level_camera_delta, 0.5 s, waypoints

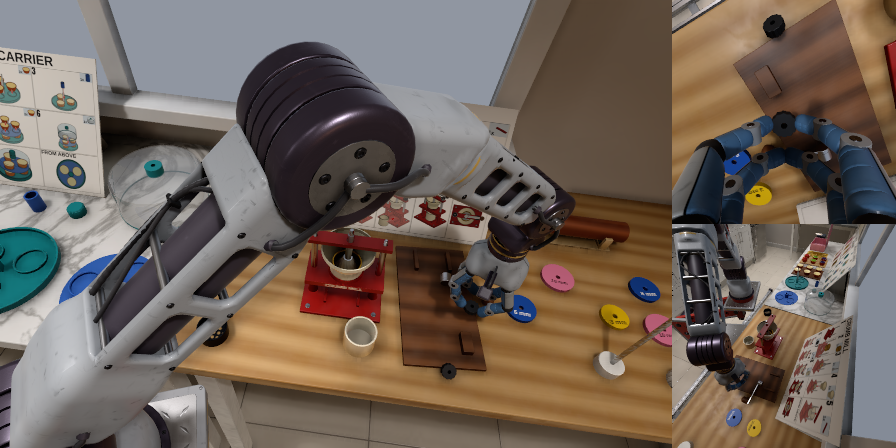R 298 631 389, 1 100 0, -86 1 50, 20, tips 18 -18 146, 18 19 146, -18 6 142, -18 -5 142. Base. Camera 708, 5 75 66, 100 -7 0

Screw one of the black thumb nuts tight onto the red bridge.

R354363560500472501485t500519492i500473488m500486494r500513494 B500500500
